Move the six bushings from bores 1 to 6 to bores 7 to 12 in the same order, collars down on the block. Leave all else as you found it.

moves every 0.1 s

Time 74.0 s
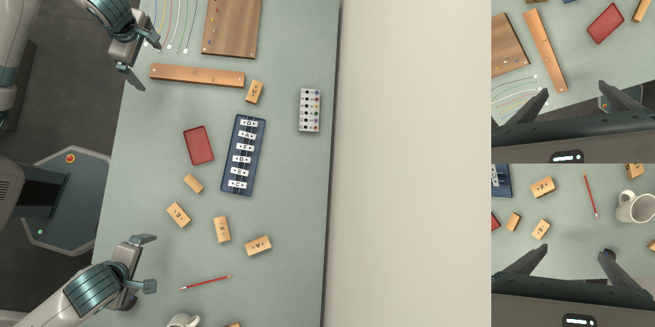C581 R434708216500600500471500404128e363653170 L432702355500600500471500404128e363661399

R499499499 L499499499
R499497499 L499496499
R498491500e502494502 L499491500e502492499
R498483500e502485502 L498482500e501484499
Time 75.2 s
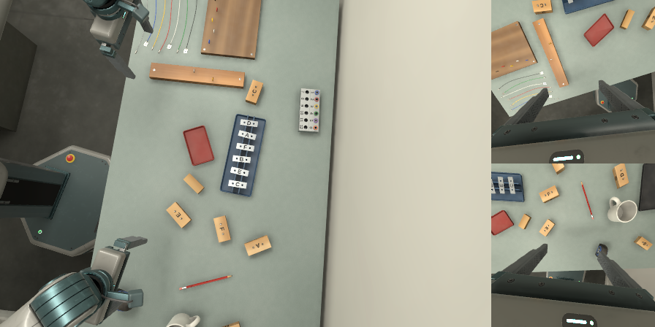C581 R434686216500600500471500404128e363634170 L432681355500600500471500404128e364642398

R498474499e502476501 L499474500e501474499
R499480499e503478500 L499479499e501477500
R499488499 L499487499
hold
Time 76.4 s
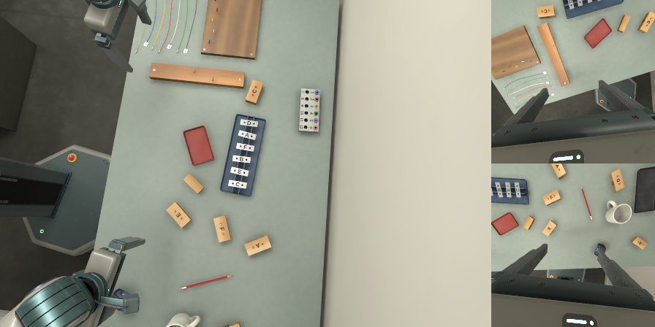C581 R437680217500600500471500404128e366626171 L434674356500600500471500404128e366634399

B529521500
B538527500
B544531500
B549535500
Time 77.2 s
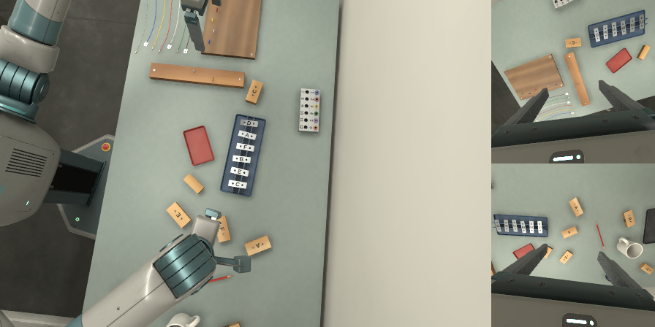C581 R484680233500600500471500404128e409626186 L482675372500600500471500404128e410634414

B551536500
B546533500
B540529500
B533524500
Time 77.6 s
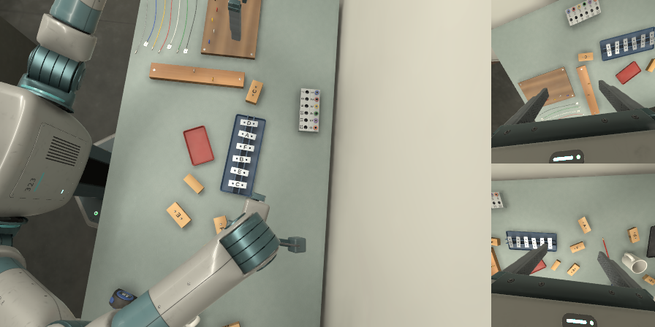C581 R506680240499600500471500404128e432626193 L504675380499600500471500404128e433634422

B525518500
B516511500
hold
hold
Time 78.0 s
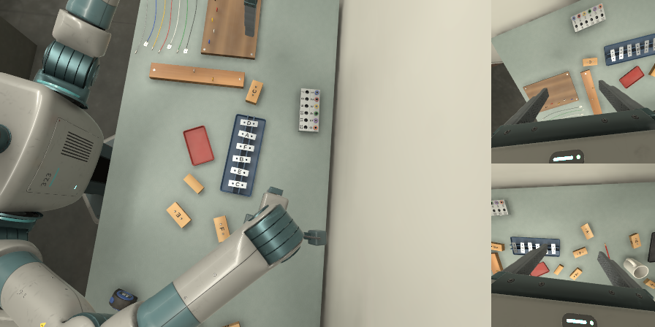C581 R513680242499600500471500404128e441626196 L510675382499600500471500404128e442634425

hold
hold
hold
hold
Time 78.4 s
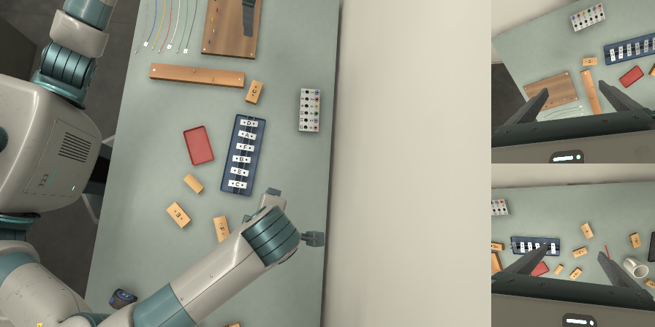C581 R512680242500600500471500404128e441626196 L510675382500600500471500404128e442634425

hold
R497498499
hold
hold
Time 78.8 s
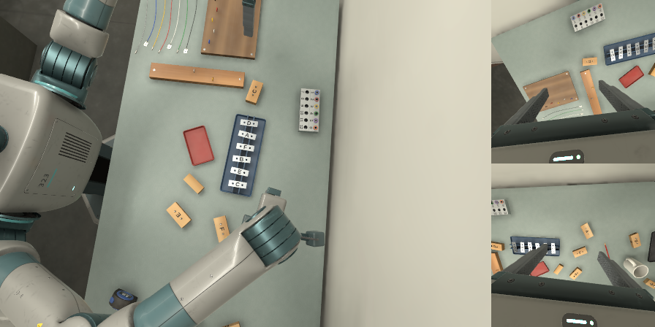C581 R512680242500600500471500404128e441626196 L510675382500600500471500404128e442634425

hold
L508504495500505499500e510504495
L518510489499510498494e517508492
L530517483499516497500e522507487
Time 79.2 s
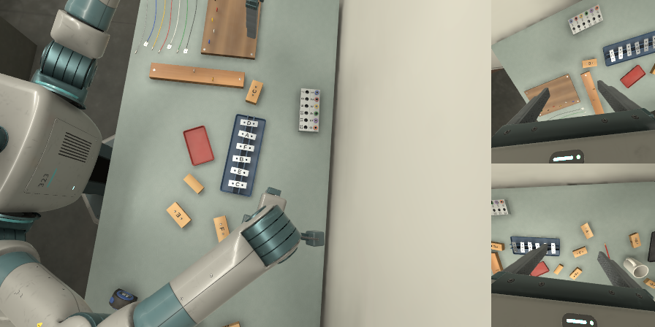C581 R512680242500600500471500404128e441626196 L514677380501600499464500407122e444635424

L537522480498520496497e524505484
L540524479498522496500e524504482
L539526478498523495497e525505481
L538527479497523495500e524507482
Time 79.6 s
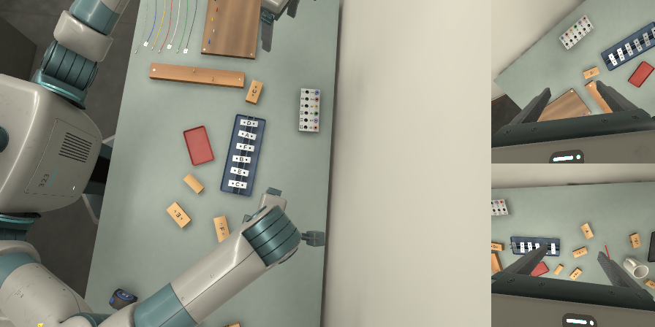C581 R512680242500600500471500404128e441626196 L526685374504600497444500417116e452637419

L537527479497524495497e523509482
L535528481496524496500e523511483
L533529481496524496496e522512483
L531529482496523496500
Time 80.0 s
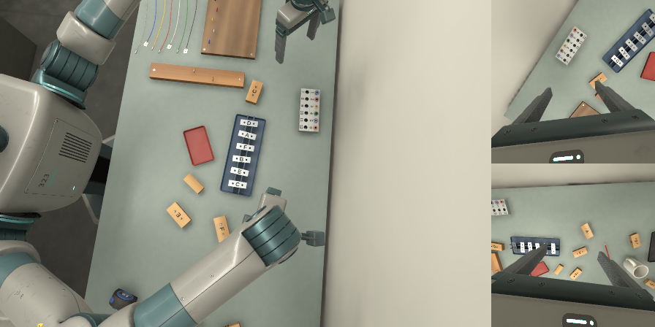C581 R512680242500600500471500404128e441626196 L541697367506599491420499439109e460640413

L529530482496523496497
L527530483496523496500
L526531484495523497500
L524532485495523497500
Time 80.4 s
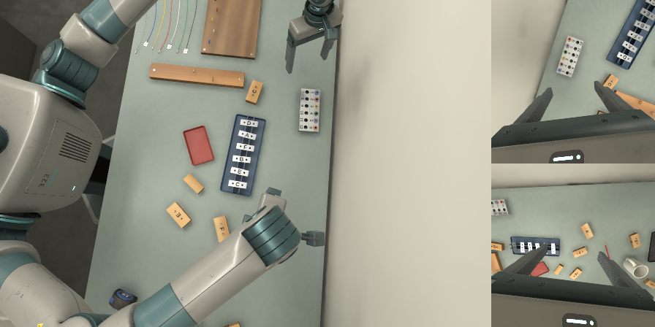C581 R512680242500600500471500404128e441626196 L551708361506599484407499464106e467646407

L522533486495523498500
L520534487496523498500e521521478
L518533488496523498497e521520476
L514529490496520499500
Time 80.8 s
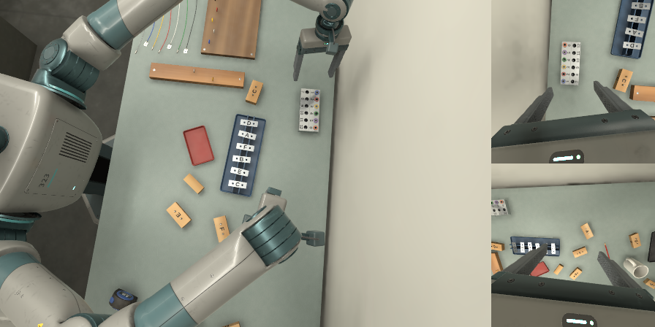C581 R512680242500600500471500404128e441626196 L558720357501597477400499492103e475653401

L510524492496516499500
L506517494497511499500
L503510496499507499500
L501504498
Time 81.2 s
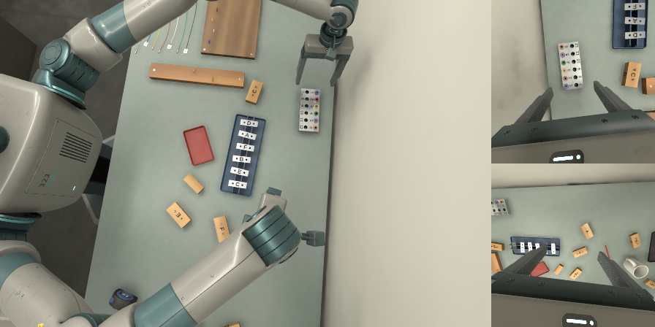C581 R512680242500600500471500404128e441626196 L561726356499597474400500505103e479658396

hold
hold
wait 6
L497497499
hold
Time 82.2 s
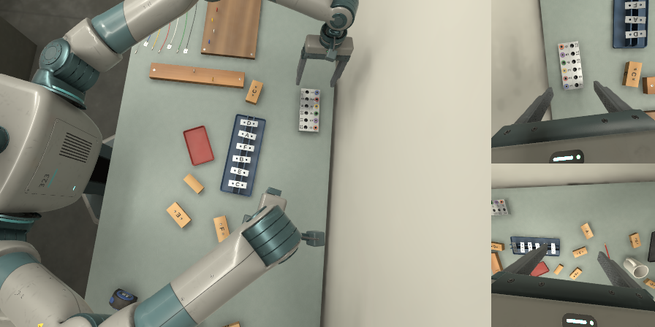C581 R512680242500600500471500404128e441626196 L561726355499597475400500505103e479658396

hold
hold
L503504497500501500479
L507511495499501500460
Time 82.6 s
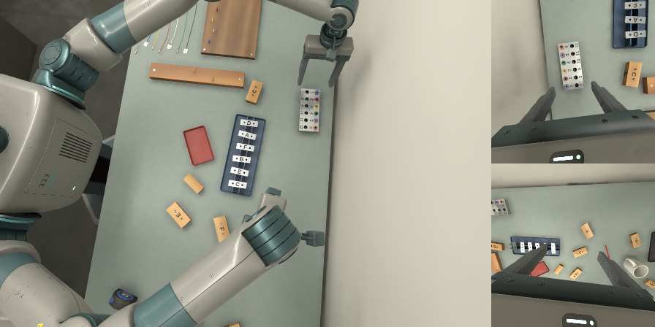C581 R512680242500600500471500404128e441626196 L561727355498597474400500506076e479658396

L511520491499501500460
L512526491500501500461
L510527493
L506523495500501500500
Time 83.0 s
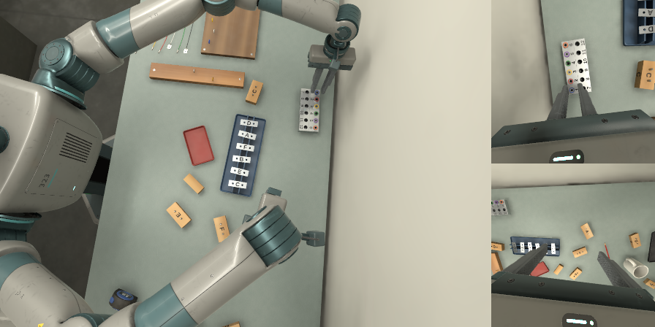C581 R512680242500600500471500404128e441626196 L566736352497597474400499507024e483664389

L502516497500501499500
L500510498
hold
hold
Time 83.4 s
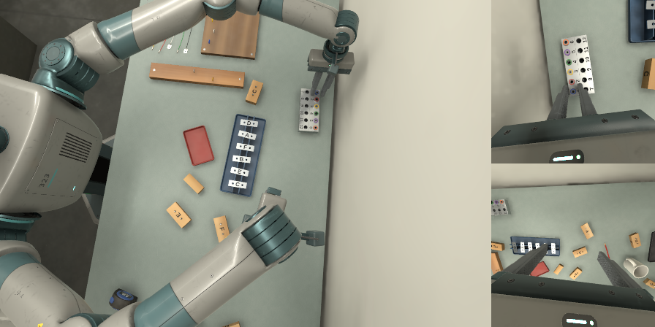C581 R512680242500600500471500404128e441626196 L566740352498597474400500508024e484667388

hold
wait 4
L499503499e503502493
L499506499e504502492
L499506499e505504492
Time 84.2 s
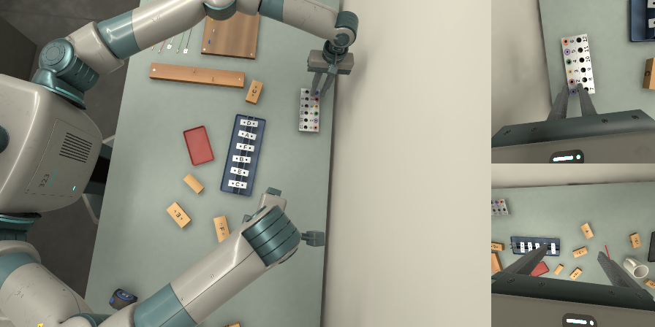C581 R512680242500600500471500404128e441626196 L566741352498597474400500508024e484666388

L499503500
L498501500
L498500500
hold
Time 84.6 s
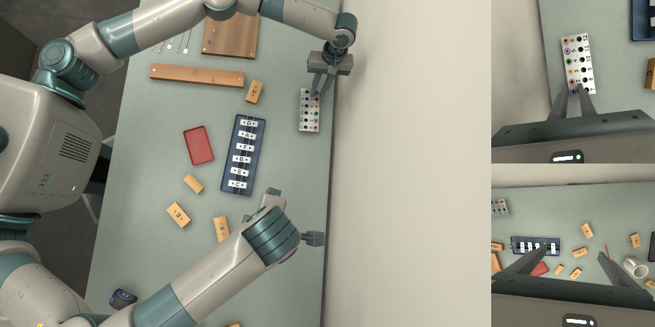C581 R512680242500600500471500404128e441626196 L567742352498597474400500508024e484667388

L499500500500500500484
hold
hold
hold
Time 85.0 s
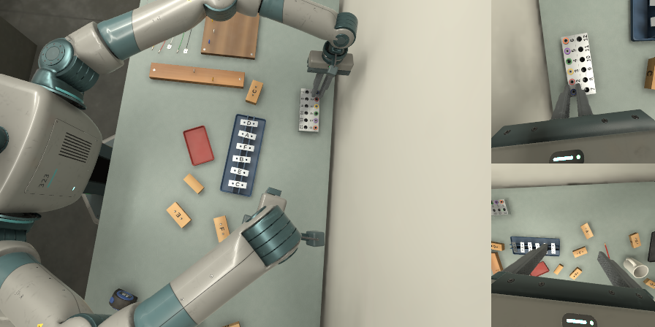C581 R512680242500600500471500404128e441626196 L567742352498596474400500508015e485667388

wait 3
L498496499
L498491499
L498485499
L497482500
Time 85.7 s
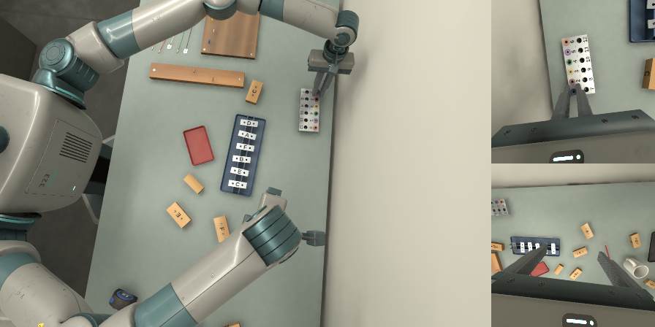C581 R512680242500600500471500404128e441626196 L567739352498597474400500508015e484666388

L492484500
L486489501
L480495501
L477499502
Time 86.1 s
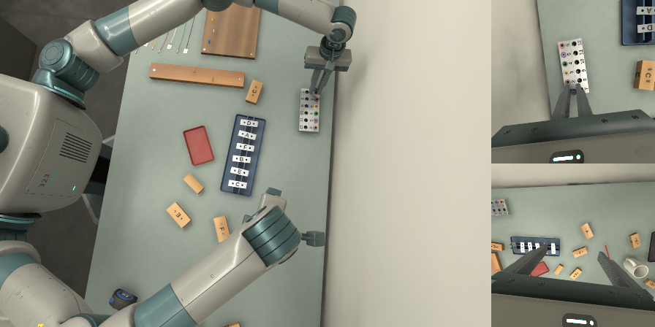C581 R512680242500600500471500404128e441626196 L562736352498597474400500508015e482663393

L480501501
L487501500
L493501500
hold
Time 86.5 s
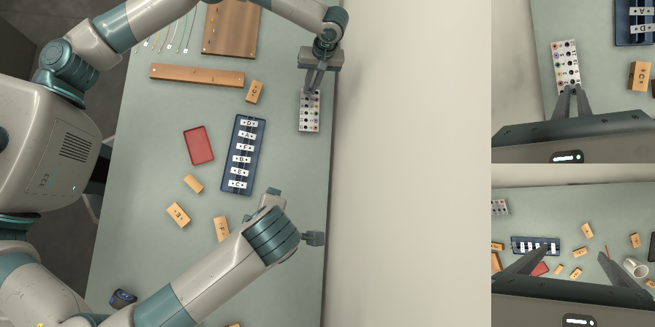C581 R512680242500600500471500404128e441626196 L558737353498597474400500508015e479663398

hold
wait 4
L499499499
L499501499
L499503499e503499494
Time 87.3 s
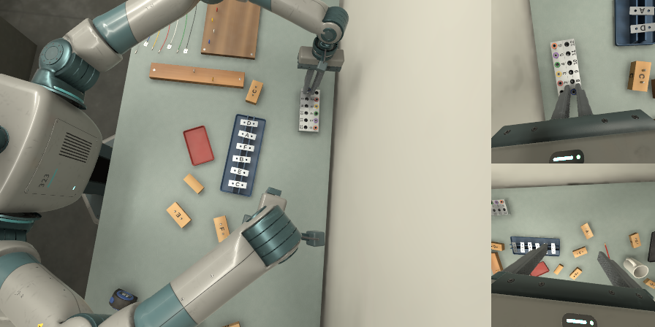C581 R512680242500600500471500404128e441626196 L558738353498597474400500508015e479663398

L498505500e504502495
L499507500e503502495
L498510500e504507496
L498508500
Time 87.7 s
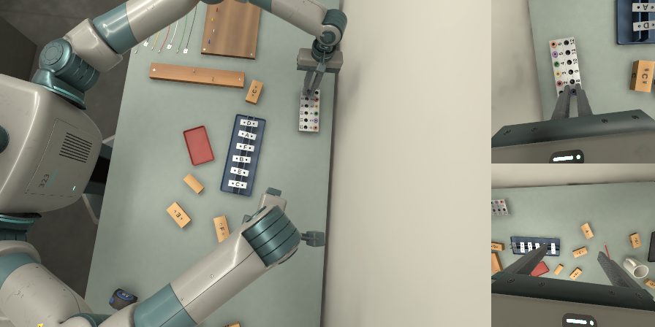C581 R512680242500600500471500404128e441626196 L558741353498596474400500508015e479663398

L498505499
hold
hold
hold
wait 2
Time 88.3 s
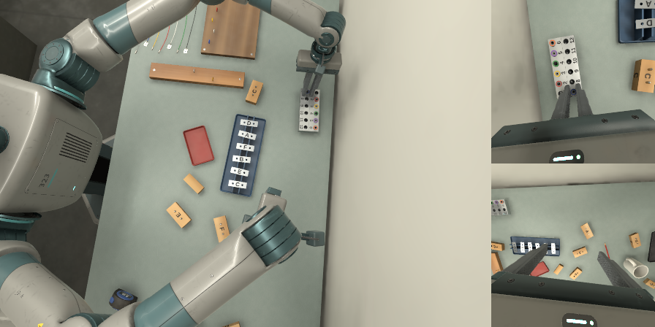C581 R512680242500600500471500404128e441626196 L558742353498597474400500508015e479664398

L499499500500500500510
L499499500500500500509
hold
hold
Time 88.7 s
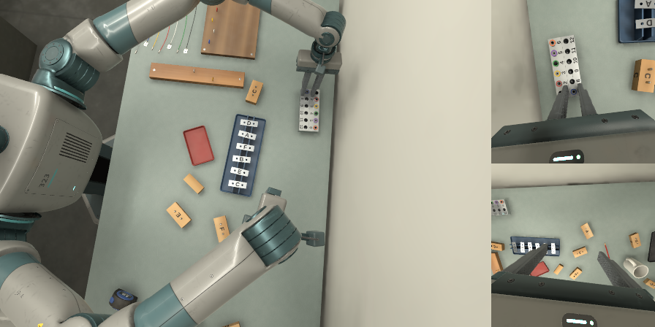C581 R512680242500600500471500404128e441626196 L558742353498596474400500508024e479664398

L498497499
L498494499
L502492496
L507490491
L513492485
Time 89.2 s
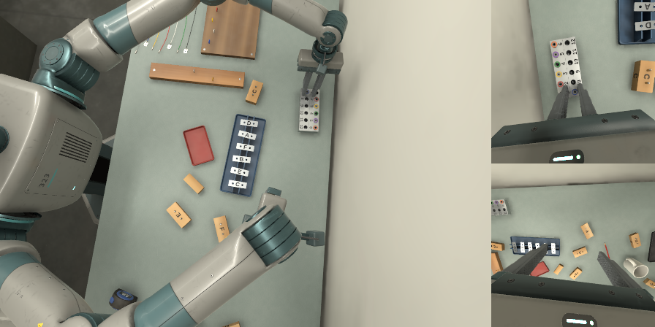C581 R512680242500600500471500404128e441626196 L559741352498596474400500508024e480664396

L518496481
L517502482
L512506487
L506507494
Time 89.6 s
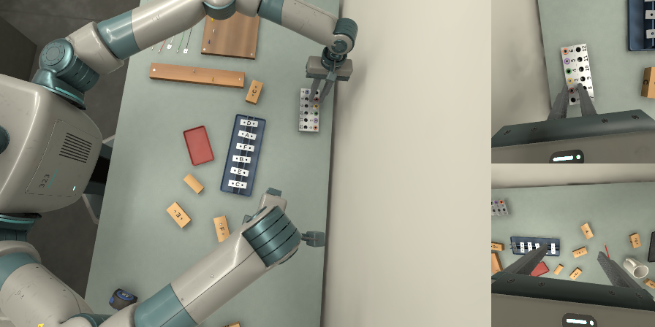C581 R512680242500600500471500404128e441626196 L565740347498596474400500508024e485666387

hold
L499502499
hold
hold
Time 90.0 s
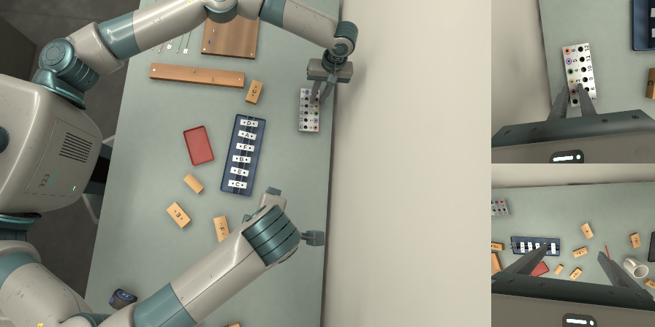C581 R512680242500600500471500404128e441626196 L566742346498596474400500508024e485667386

hold
L499499500500500500485
hold
hold
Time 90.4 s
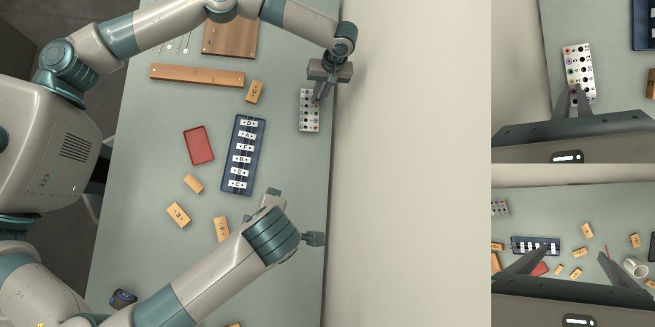C581 R512680242500600500471500404128e441626196 L566742346498596474400500508015e485667386

hold
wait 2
L499495499
L499491499
L499485499
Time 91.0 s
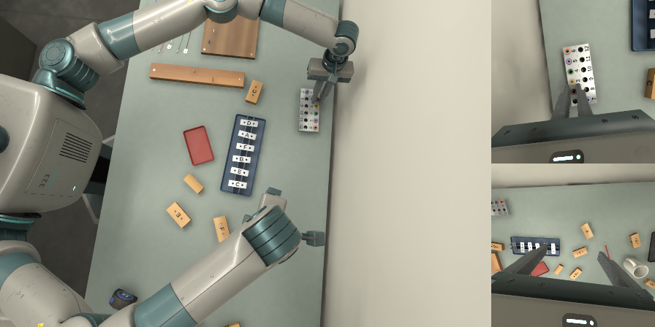C581 R512680242500600500471500404128e441626196 L566741346497596474400500508015e485667386

L497482499
L492484500e499491502
L486489501e496492509
L480495502e493494516
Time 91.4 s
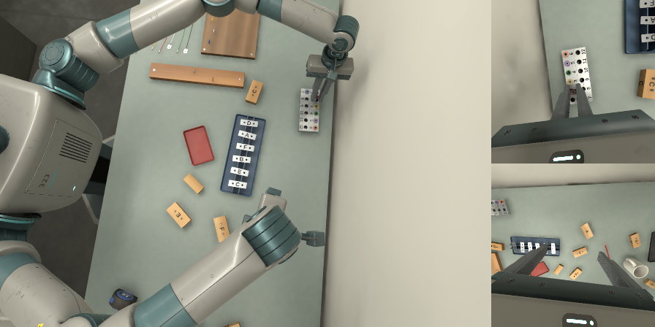C581 R512680242500600500471500404128e441626196 L564736346498597474400500508015e484663388

L477499502e490496520
L480501501
L487501500
L493501500
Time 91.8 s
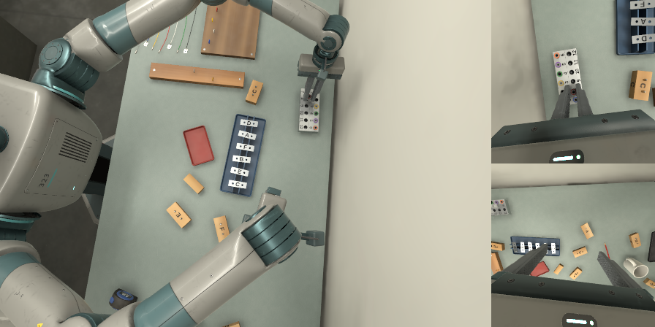C581 R512680242500600500471500404128e441626196 L558737346498596474400500508015e480661395

hold
hold
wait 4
L498500500
L498502500
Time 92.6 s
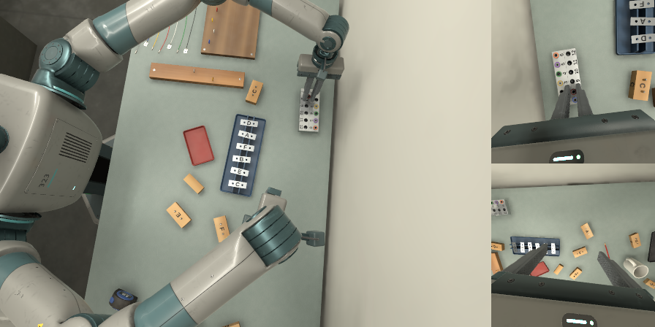C581 R512680242500600500471500404128e441626196 L558737346498596474400500508015e480662396

L498504500
L499505499
L499507499
L498510500
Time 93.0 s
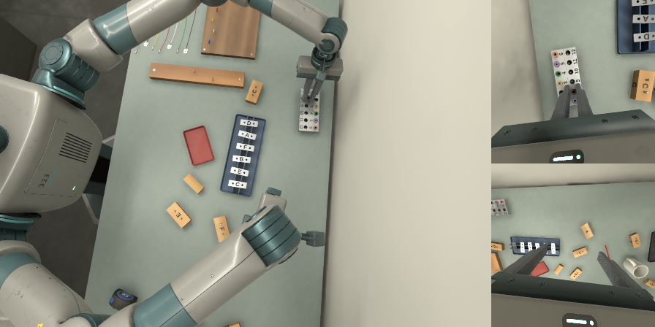C581 R512680242500600500471500404128e441626196 L558740346498596474400500508015e480663396

L498509500
L498505500
hold
hold
hold
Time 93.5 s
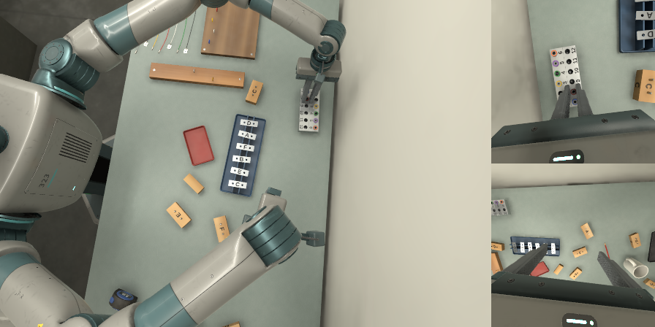C581 R512680242500600500471500404128e441626196 L558742346498596474400500508015e480664396

hold
hold
L499499500500500500510
L499499500500500500509
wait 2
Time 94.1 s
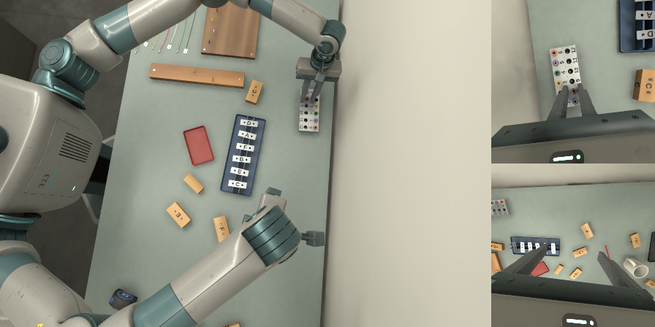C581 R512680242500600500471500404128e441626196 L558742347498596474400500508024e480664396

L498497499
L498494499
L502491496
L507490491
L514492485
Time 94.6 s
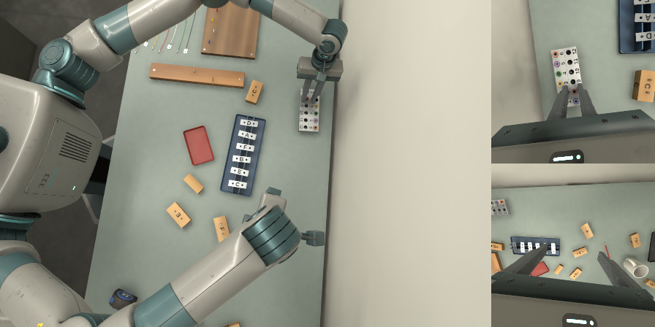C581 R512680242500600500471500404128e441626196 L558740346498596474400500508024e481664395

L518497480
L517502482
L512506487501500500500
L506506493
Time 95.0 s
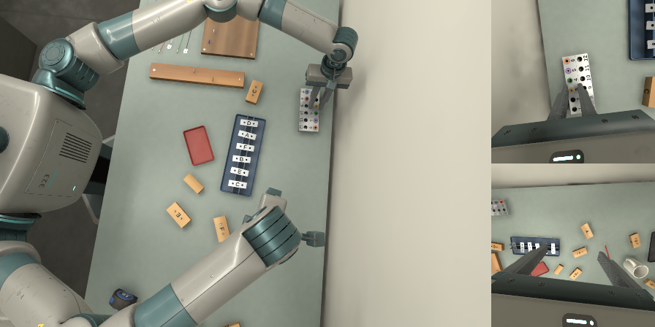C581 R512680242500600500471500404128e441626196 L564740340497596474400500508024e486666385

L502504497
L500501499
L499500500
hold
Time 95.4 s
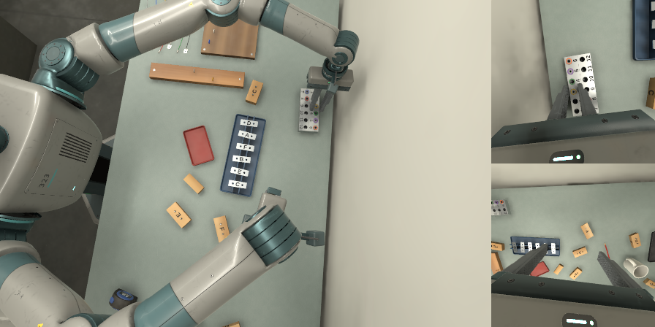C581 R512680242500600500471500404128e441626196 L566742339497597474400499508024e486667384

L498499499500500499485
Le502499496
hold
hold
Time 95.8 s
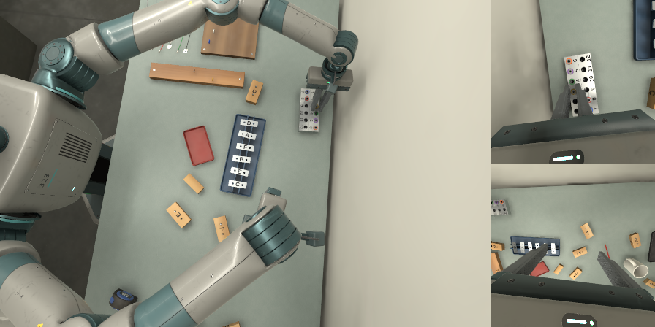C581 R512680242500600500471500404128e441626196 L566742339498597474400500508015e486666384

hold
hold
L498495500
L498491500
L498485500
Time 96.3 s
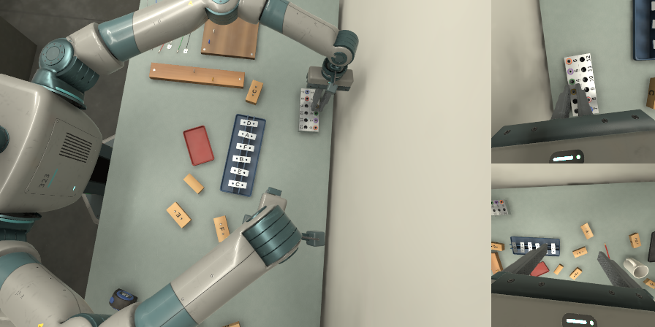C581 R512680242500600500471500404128e441626196 L566741339498597474400500508015e486665384

L497483500
L492484500
L487489500
L481494501
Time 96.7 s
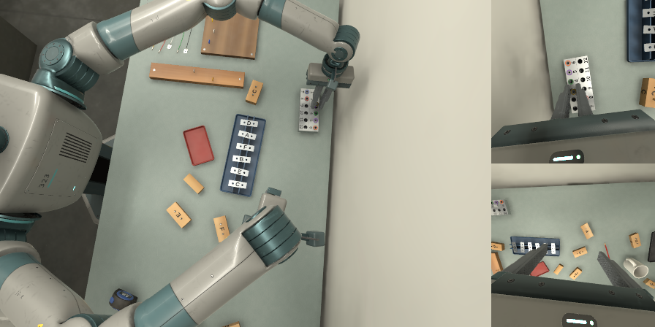C581 R512680242500600500471500404128e441626196 L564737339498597474400500508015e485663386

L477499502500500501500
L480501502e492497514
L486501501
L493501499
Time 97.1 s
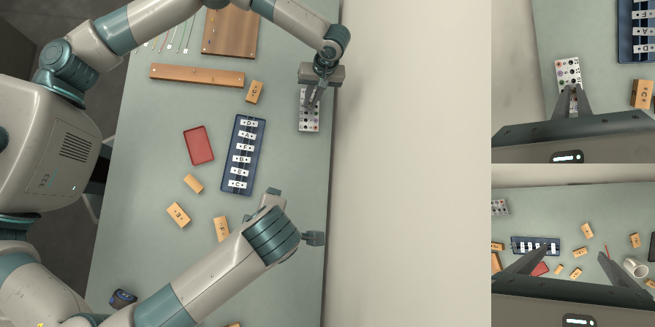C581 R512680242500600500471500404128e441626196 L558737340498597474400500508015e481661393

hold
hold
hold
hold
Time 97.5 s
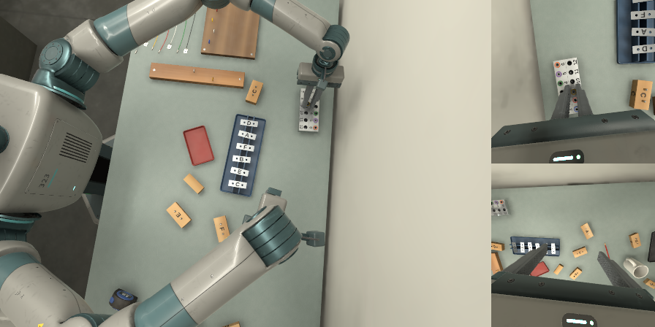C581 R512680242500600500471500404128e441626196 L557737340497597474400499508015e481661393

hold
hold
L499499500
L499501500
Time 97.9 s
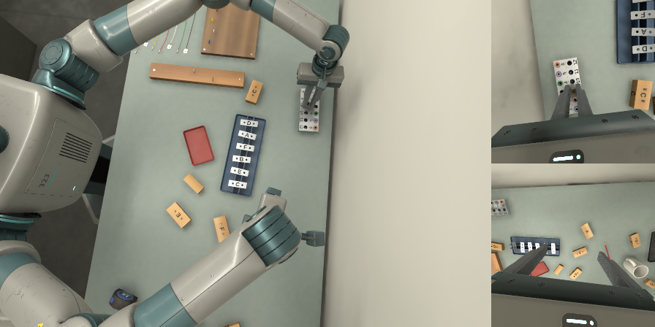C581 R512680242500600500471500404128e441626196 L557737340497597474400499508015e481661393

L499503500
L498505500
L498508500
L498510500
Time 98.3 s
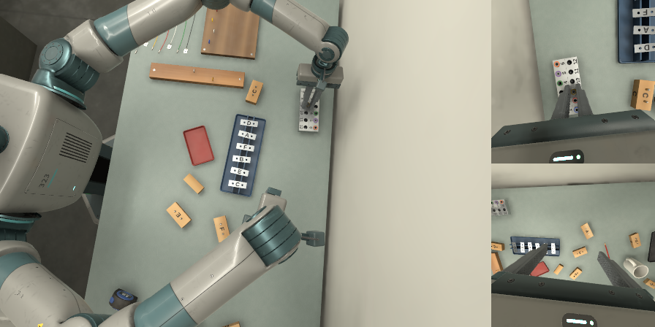C581 R512680242500600500471500404128e441626196 L557739340497597474400500508015e481662393

L499509500
L499505500
hold
hold
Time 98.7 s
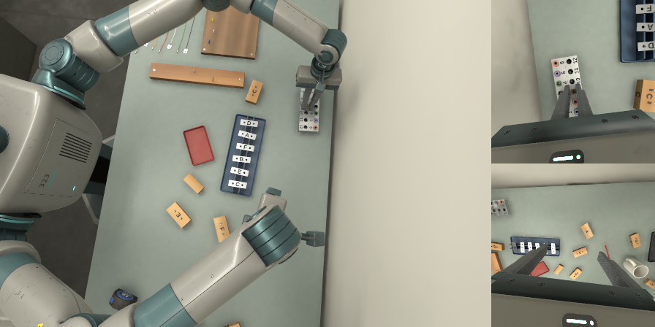C581 R512680242500600500471500404128e441626196 L557742340497597474400499508015e482664393

hold
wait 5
L499499500500500499510
L499499500500500499509
hold
